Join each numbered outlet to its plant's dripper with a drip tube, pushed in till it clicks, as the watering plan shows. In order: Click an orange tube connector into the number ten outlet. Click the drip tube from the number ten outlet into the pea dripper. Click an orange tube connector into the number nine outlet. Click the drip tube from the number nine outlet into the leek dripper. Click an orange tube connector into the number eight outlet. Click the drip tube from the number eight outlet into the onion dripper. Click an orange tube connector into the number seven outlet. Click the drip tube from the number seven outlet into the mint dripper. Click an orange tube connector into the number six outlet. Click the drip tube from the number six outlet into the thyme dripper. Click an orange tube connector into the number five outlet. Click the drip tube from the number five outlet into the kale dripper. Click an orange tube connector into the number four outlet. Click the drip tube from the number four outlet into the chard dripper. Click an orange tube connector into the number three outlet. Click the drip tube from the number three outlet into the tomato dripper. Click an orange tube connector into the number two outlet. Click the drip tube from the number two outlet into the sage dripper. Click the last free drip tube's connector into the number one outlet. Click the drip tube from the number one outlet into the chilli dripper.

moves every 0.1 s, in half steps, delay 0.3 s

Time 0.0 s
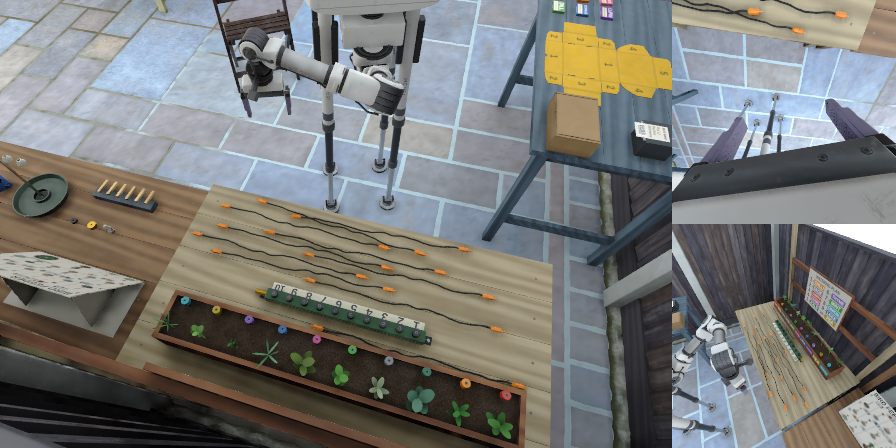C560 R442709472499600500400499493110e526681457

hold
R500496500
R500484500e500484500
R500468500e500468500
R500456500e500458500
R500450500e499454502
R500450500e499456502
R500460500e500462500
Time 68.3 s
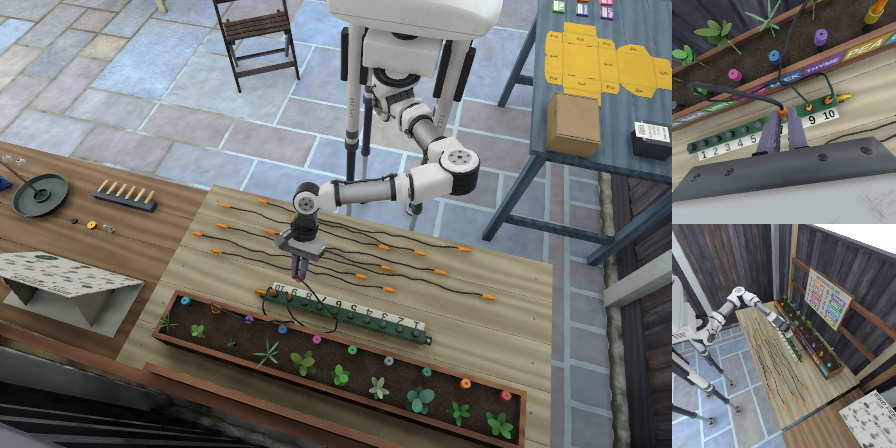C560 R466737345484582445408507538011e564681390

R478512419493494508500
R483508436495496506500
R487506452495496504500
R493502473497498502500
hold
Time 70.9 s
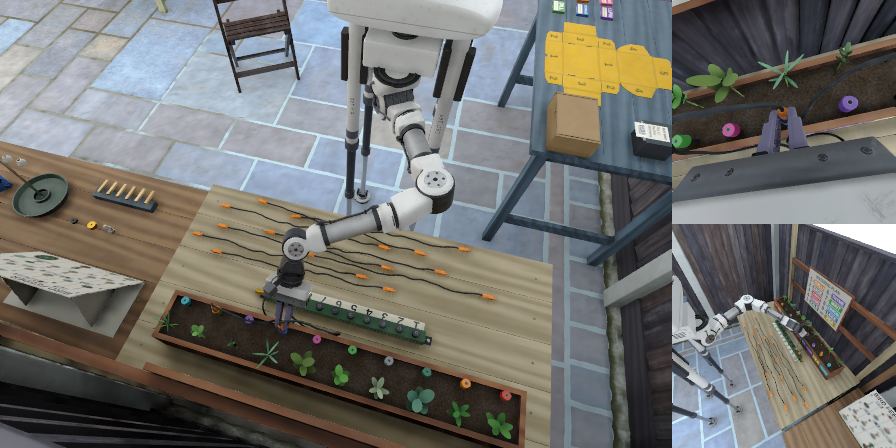C560 R457746318479574435405500530011e553693385

R503538500508500497500
R503544500509500496500
R503548500
R498506497500500500500
hold
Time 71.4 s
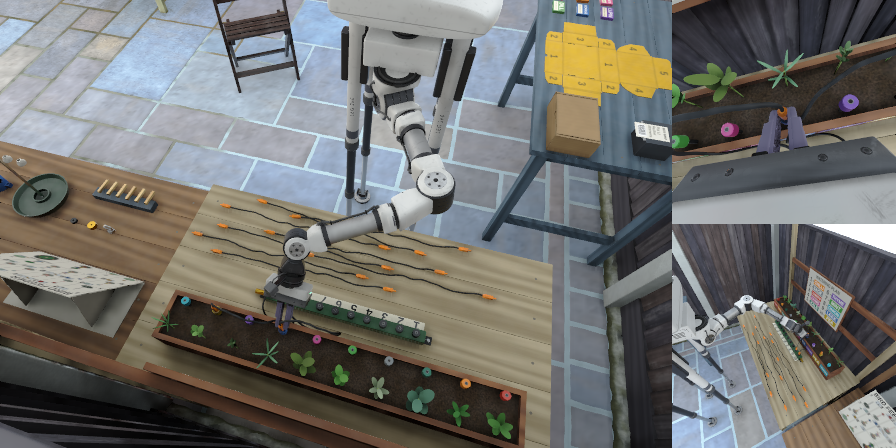C560 R457747318479573435405499531011e553694385

hold
hold
hold
hold
R499498496
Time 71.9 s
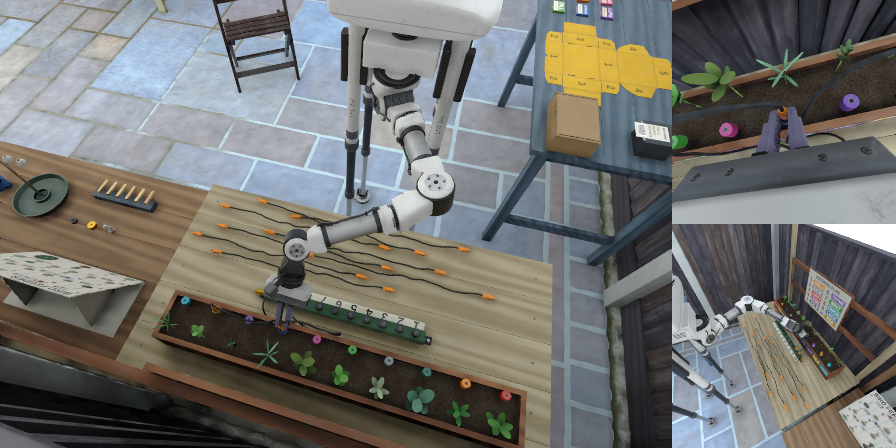C560 R457747317479573435405500531012e554694385

R499494496
R499494496500500500500
hold
hold
R499496498
R499500498500500500500
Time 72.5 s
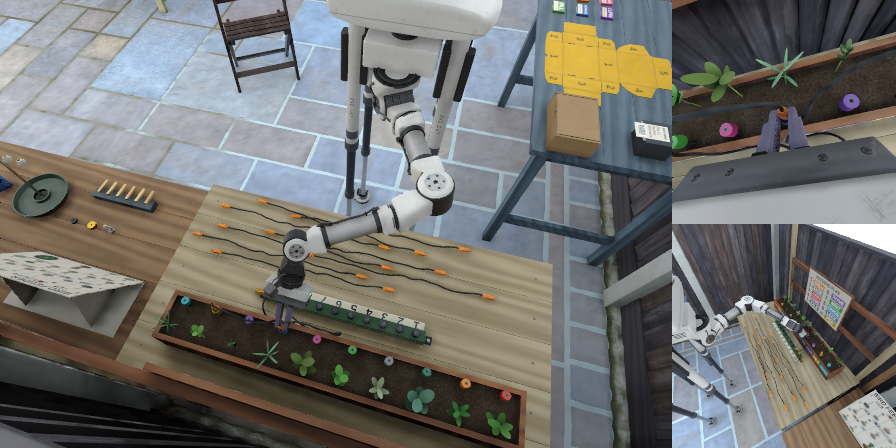C560 R457747317479574436405499531012e554694385

R499506498
R499510498502498499500
R499516498
R500520497e497500500
R500524497504500499500
R500530497
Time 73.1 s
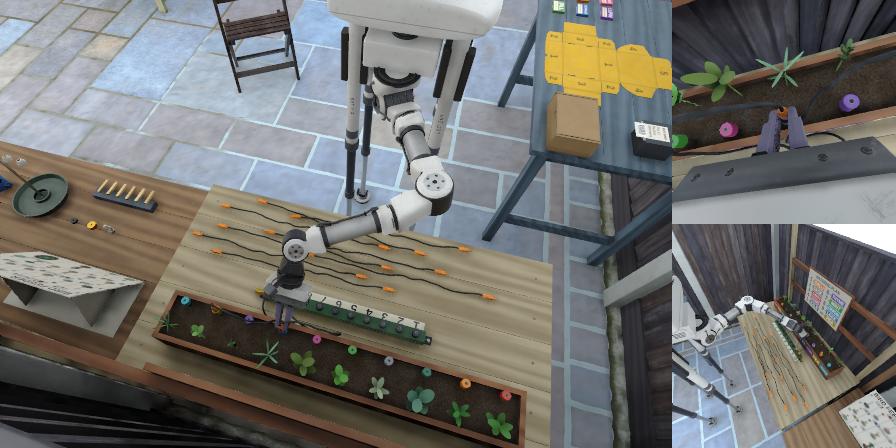C560 R457747317480574436405500530012e553694385

R499534498
R502540499
R502544499508500497500
R502550499
R502552499511500495500
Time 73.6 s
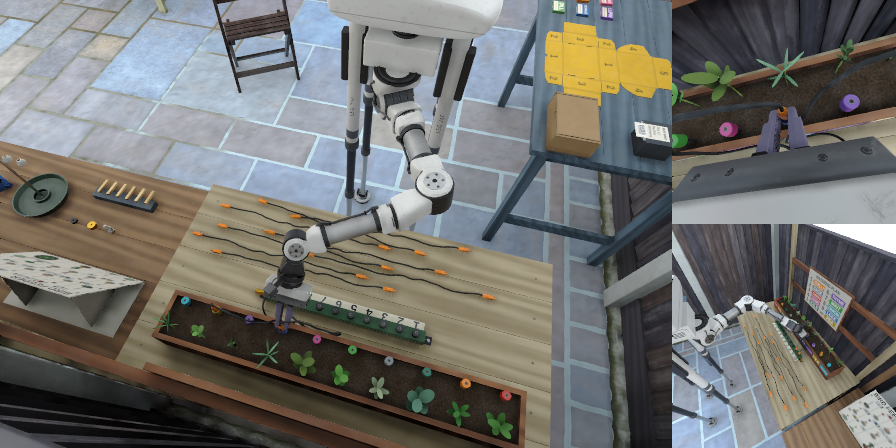C560 R457747317479573435405499530012e553694385

R499506496502500499500
hold
hold
hold
hold
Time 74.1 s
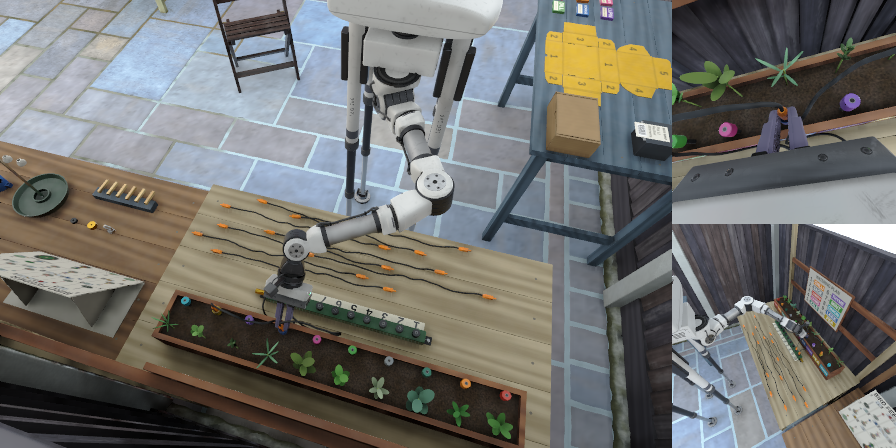C560 R457748317479573435405500530012e553695385

hold
R499502496
R499500496
R499498496
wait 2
R500500500
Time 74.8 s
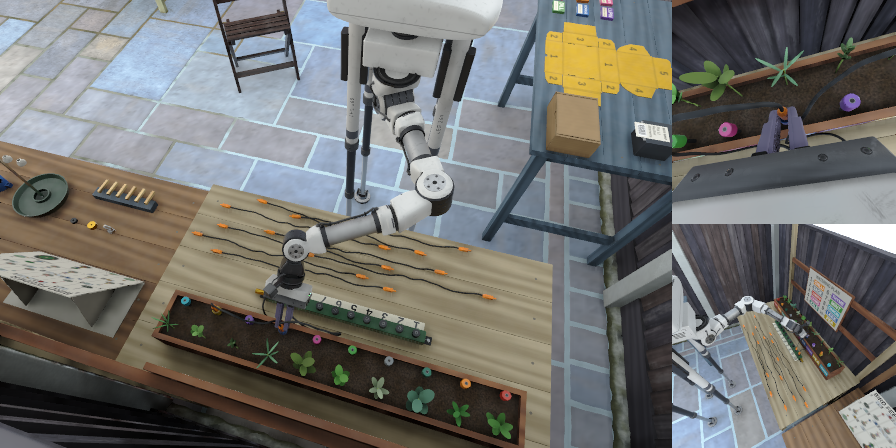C560 R457748317480574436405500530012e553695385

hold
hold
hold
R500500500500500500514
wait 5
R503500508
R508496528
R515490551502502499500
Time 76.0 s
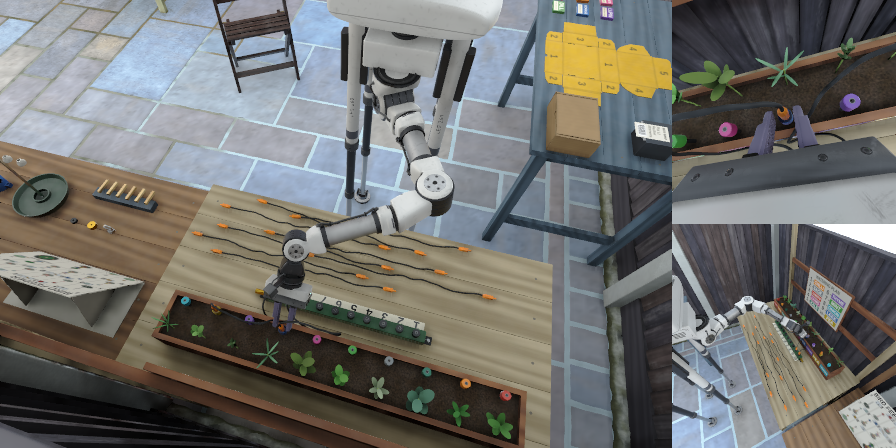C560 R457748317480574436405500530026e553695385

R524488574502506493500e535472511
R532488591507510485500e537462513
R533490602510514480500e532462514
R536492603513518478500e528460514
R541496599515520474500e526458515
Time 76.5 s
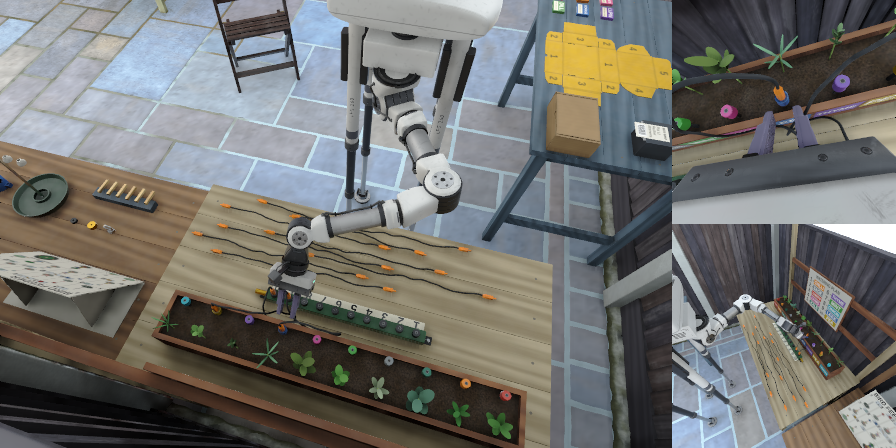C560 R460746328480575437405501532026e559692387

R544496587516520471503e521460515
R547504565516520471500e517472513
R552510541516520471506e518480511
R554516520516522471500e515482511
R555520507516522471503e514486509
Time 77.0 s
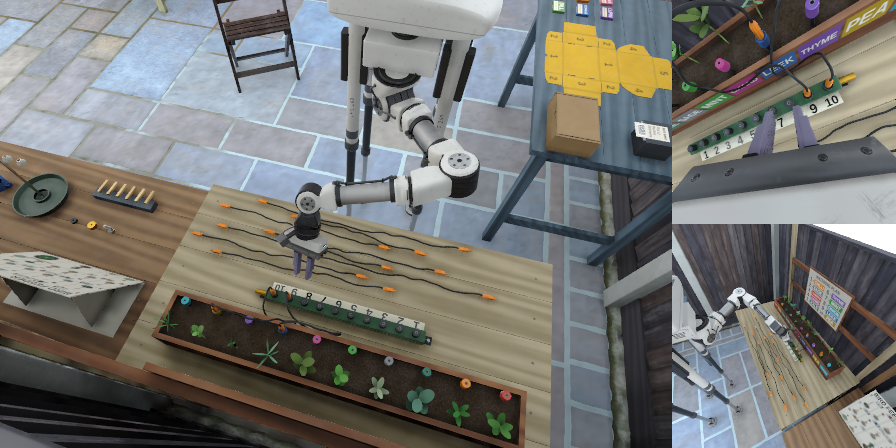C560 R470744354488585448414517548026e566681391

R554520500516522471500e510490507
R554520500516520471503e509492506
R556520499514520472500e508488507
R556518499514520472500
R555518497514522472500
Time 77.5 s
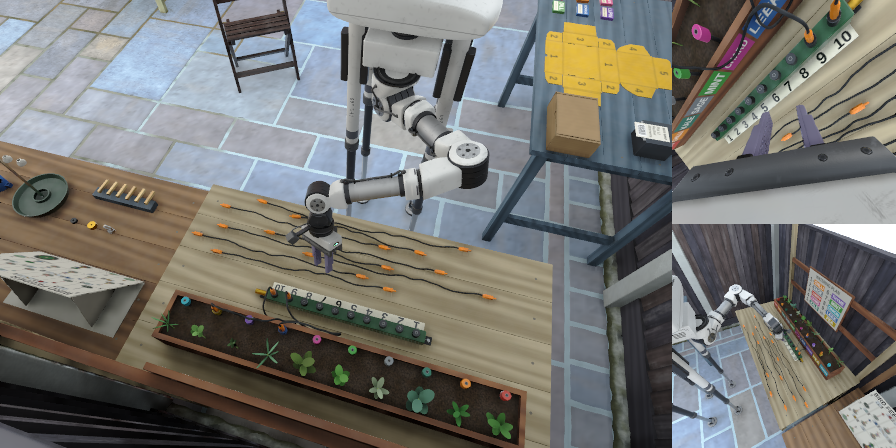C560 R485748360503593462432529567035e571677393

R556518499516522471503
R556518499516520471500
R556518499514520472500
R555516497514522472500e493490500
R555516497514522472500e493488500
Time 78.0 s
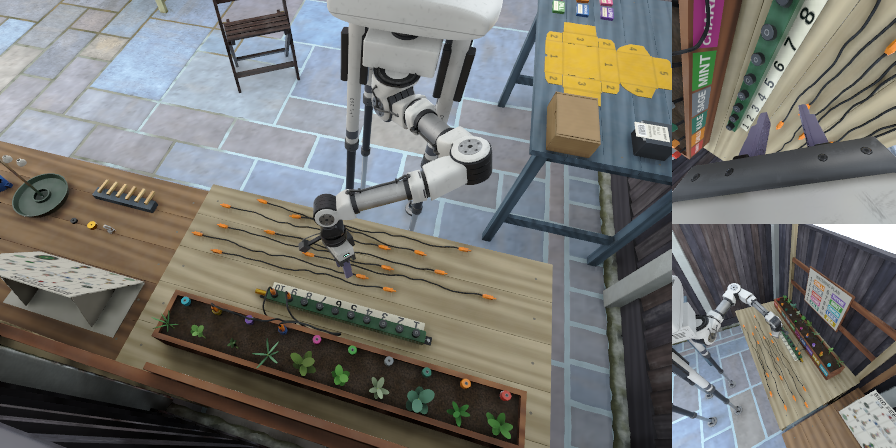C560 R500753359521594473455533583041e573675395

R556516499513520471500e492492499
R556516499513520471500e494494499
R555516497514522472500
R554516495514522472500
R552516497514520472500
